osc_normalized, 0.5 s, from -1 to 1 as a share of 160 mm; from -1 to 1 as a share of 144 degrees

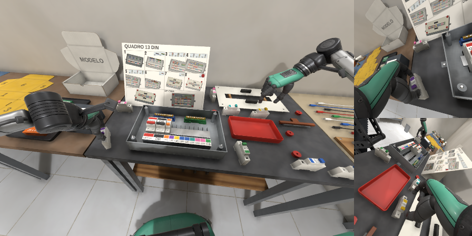R 496 -486 111, 0 -1 -100, 14 99 -1, 35, tips 15 13 124, 15 81 125, 6 43 74, -10 40 66, -21 40 60. L 450 210 69, 0 -1 -100, -97 -25 0, 23, tips 15 -20 124, 15 -72 125, 6 -43 65, -10 -41 58, -22 -40 53. Base. Head -9 38. Camera 145 -13 425, 69 -12 -72, -15 -99 2

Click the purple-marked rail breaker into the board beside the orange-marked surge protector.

[0.000, 0.000, 0.000, 0.000, 0.000, 0.000, 0.28, 0.000, 0.000, 0.000, 0.000, 0.000, 0.000, 0.000, 0.000, 0.000, 0.000, 0.000, 0.000, 0.000, 0.000, 0.000, 0.020, -0.348, 0.453, 0.001, -0.001, -0.042, 0.83, 0.000, 0.000, 0.000, 0.000, 0.000, 0.000, 0.000, -0.009, -0.016, -0.002, -0.009, -0.014, -0.002, -0.005, -0.011, 0.000, 0.000, 0.000, 0.000, 0.000]
